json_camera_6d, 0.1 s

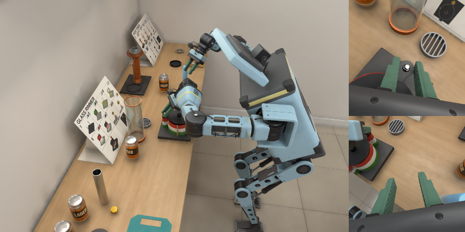R 82 -272 1761, -54 82 20, -55 -53 65, 38. L -54 -14 1641, -63 70 33, -28 -60 75, 24. Base. Camera 1146, 0 -78 -63
{"right": {"position": [0.082, -0.272, 1.761], "rotation": [-0.632, -0.242, -0.737, -0.552, -0.526, 0.647], "gripper": 0.038}, "left": {"position": [-0.054, -0.014, 1.641], "rotation": [-0.722, -0.382, -0.576, -0.280, -0.601, 0.749], "gripper": 0.024}, "base": [0.000, 0.000, 0.000]}

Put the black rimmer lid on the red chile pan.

{"right": {"position": [0.082, -0.272, 1.761], "rotation": [-0.632, -0.242, -0.737, -0.553, -0.526, 0.646], "gripper": 0.038}, "left": {"position": [-0.054, -0.009, 1.644], "rotation": [-0.726, -0.390, -0.567, -0.263, -0.604, 0.753], "gripper": 0.000}, "base": [0.000, 0.000, 0.000]}
